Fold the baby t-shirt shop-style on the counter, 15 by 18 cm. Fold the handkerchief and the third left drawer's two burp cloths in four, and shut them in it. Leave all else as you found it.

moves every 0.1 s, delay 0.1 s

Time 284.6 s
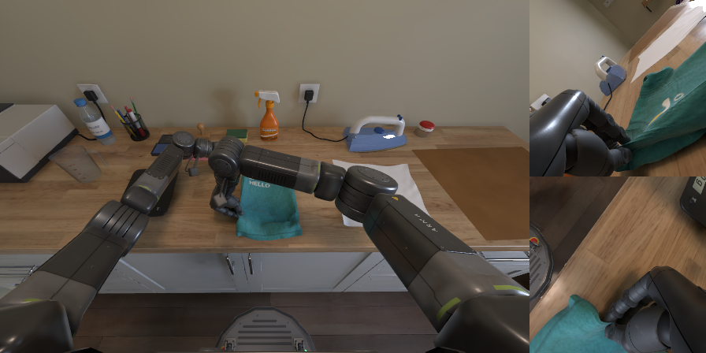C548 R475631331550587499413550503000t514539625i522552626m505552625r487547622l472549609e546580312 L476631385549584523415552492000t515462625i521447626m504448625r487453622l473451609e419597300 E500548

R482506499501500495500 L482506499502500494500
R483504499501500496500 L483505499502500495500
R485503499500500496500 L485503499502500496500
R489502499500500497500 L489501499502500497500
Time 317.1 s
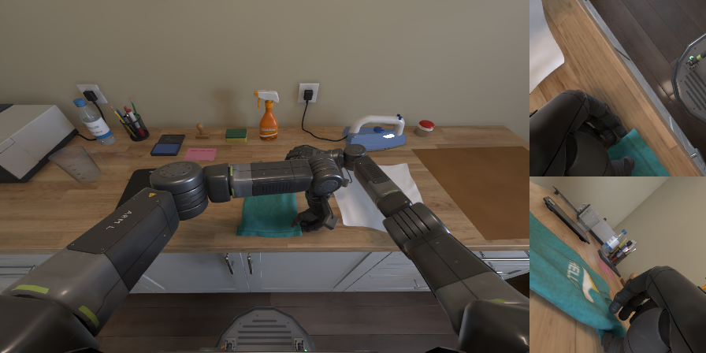C548 R523636384443578526420440506025t515527624i521567625m504567625r487566621l472568609e577597299 L523636323442582501418443497025t515473624i521433625m504433625r487434622l472432610e454578312 E500548

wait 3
Rt500500499
hold
hold
R500498499 L501498498
R504497499t500500501 L504498498
R508496498 L508496498
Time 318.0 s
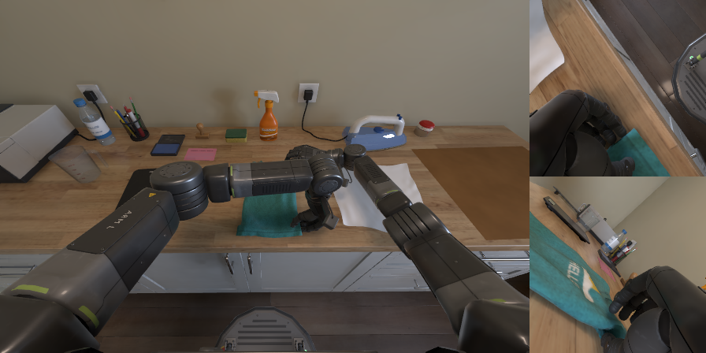C548 R523636384443578526420440506024t515527624i521567625m504567625r487567621l473569609e577597299 L523636322442582501418443497025t515473624i521434625m504433625r487433622l472431609e455578312 E500548

R513494498 L512494498
R514492497500500498500 L514491498500500498500
R515488498499501496500 L514488498499500496500
R512485497498501494500 L512486497500500494500
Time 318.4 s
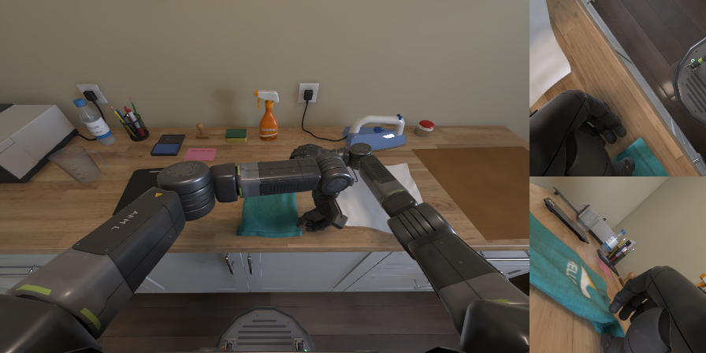C548 R529633384444579526420441507024t515527625i521567625m504567625r487567621l473569609e581596298 L528633322444583500417444497025t515473624i521434625m504433625r487433622l472431609e459577311 E500548

R509483498498501493500 L509484497500500493500e499492503
R504483498498500493500 L505484498500500493500e494487505
R501485497497500493500 L502484498500499493500e490488505
R500485498497501493500 L500486498500499492500e487491505
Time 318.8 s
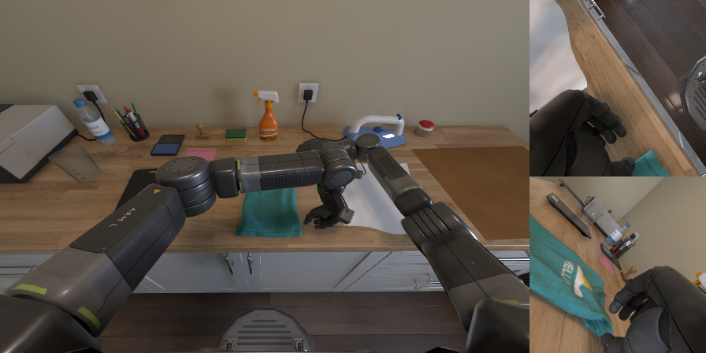C548 R532628383452584524415449509024t515527625i521566625m504566625r487567621l473569609e586593297 L532628322451587500413451497025t515473624i521434625m504433625r487433622l472431609e457573313 E500548

R499486498498501492500e510488502 L499487498500500492500e486492505
R499487498498501493500e508488503 L498487498500500493500e486492504
R499488498498500493500 L498488497500500493500e488491504
R498491498499500495500 L498491498500500494500
